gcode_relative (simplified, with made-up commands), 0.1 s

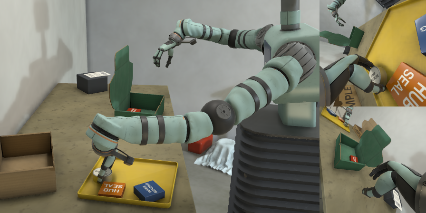R 523 -262 173, 13 12 -98, 71 68 18, 36, tips 13 15 105, 18 64 105, 4 64 105. L 576 457 23, 29 -1 -96, 2 100 0, 49, tips 13 -7 105, 18 -69 105, 3 -69 106. Base. Camera 307 1300 537, 13 -93 -34, -99 -15 4

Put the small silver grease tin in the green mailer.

T1 G91 G1 X0.0 Y0.0 Z0.0 A0.0 B0.0 C0.0 S35.6
T2 G91 G1 X0.0 Y0.0 Z0.0 A0.0 B0.0 C0.0 S32.7
T2 M100 (index) -0.4 1.0 0.0
T2 M100 (middle) 0.0 1.4 -0.1
